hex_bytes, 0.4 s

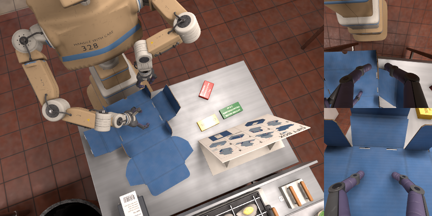R -82 1243 360, 52 81 28, 48 0 -88, 65, tips 0 -41 146, 0 41 147. L -66 1165 524, 0 100 0, 88 0 48, 30, tips 0 23 146, 0 -23 147. Base. Camera 2081, 1 95 32, 100 -1 0

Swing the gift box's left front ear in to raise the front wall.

8008008008008008006FF80080080080080080081B7F38CB800800800D4E8007CD7FF8008477FD800800800
